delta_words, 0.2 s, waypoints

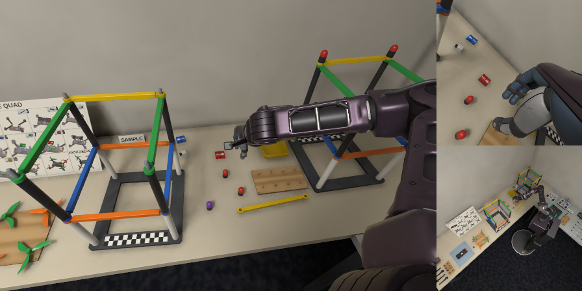R 64 475 420, 0 100 0, -21 0 98, 28, tips 12 19 104, 18 59 106, 4 60 105, -11 60 102, -23 61 92. Base. Head -23 47. Camera 1480, 0 73 68, 100 0 0

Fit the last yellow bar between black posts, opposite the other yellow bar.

R right 42 down 40 near 15 tipaway 0 open 1t500499500i500501500m500500500r500500500l500500500 B500500500 E500501
